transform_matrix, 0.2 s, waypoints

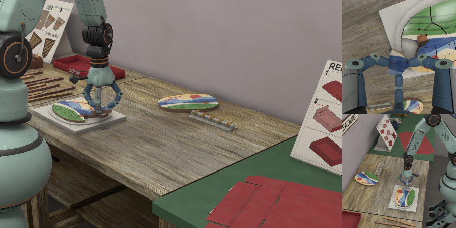R 337 105 57, 1 -1 -100, 68 73 0, 43, tips 0 -31 133, 26 15 133, -25 14 132. Base. Camera -548 -1307 660, 60 72 -35, 77 -64 1
matrix: -0.735 0.678 0.007 0.337 0.678 0.735 -0.009 0.105 -0.011 -0.002 -1.000 0.057; gripper: 0.043; thumb: 0.000 -0.031 0.133; index: 0.026 0.015 0.133; middle: -0.025 0.014 0.132
base: 0.000 0.000 0.000

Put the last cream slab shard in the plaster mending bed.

matrix: -0.930 0.368 0.003 0.324 0.368 0.930 0.000 0.137 -0.003 0.001 -1.000 0.041; gripper: 0.029; thumb: 0.000 -0.023 0.129; index: 0.018 0.007 0.129; middle: -0.016 0.009 0.129
